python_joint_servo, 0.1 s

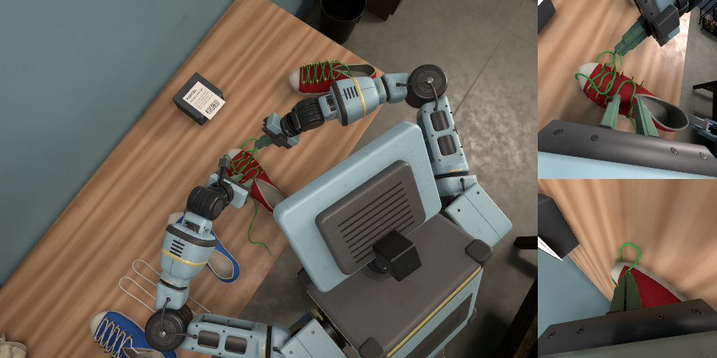R joints 129 34 -104 100 96 -33 120, 579 -12 65, 27 66 -70, -73 -33 -60, 1. L joints 119 47 -78 109 104 -66 -7, 511 101 115, 7 -58 -81, -93 -34 16, 26. Torso joints 314. Base. Camera 321 182 1175, 14 -13 -98, -64 -77 1
right.servo_j([2.256, 0.586, -1.823, 1.752, 1.668, -0.569, 2.099])
right.gripper.move(0.001)
left.servo_j([2.076, 0.820, -1.365, 1.904, 1.812, -1.151, -0.125])
left.gripper.move(0.026)
torso.move(0.314)
base.move(0.000, 0.000, 0.000)

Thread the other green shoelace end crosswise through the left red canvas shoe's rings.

right.servo_j([2.247, 0.575, -1.817, 1.737, 1.661, -0.551, 2.108])
right.gripper.move(0.000)
left.servo_j([2.146, 0.745, -1.413, 1.903, 1.698, -1.184, 0.117])
